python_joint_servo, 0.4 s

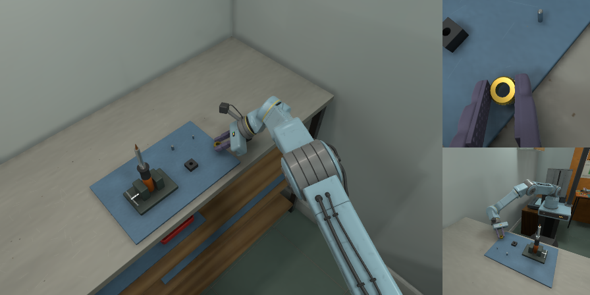R joints 22 71 -21 54 59 85 39, 760 -230 34, 56 60 -57, 73 -68 0, 24. Torso joints 523. Base. Camera 268 225 825, 46 -43 -78, -70 -71 -2
arm.servo_j([0.381, 1.238, -0.368, 0.945, 1.023, 1.483, 0.683])
arm.gripper.move(0.024)
torso.move(0.523)
base.move(0.000, 0.000, 0.000)

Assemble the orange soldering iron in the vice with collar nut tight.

arm.servo_j([0.340, 1.097, -0.353, 1.037, 0.986, 1.523, 0.703])
arm.gripper.move(0.000)
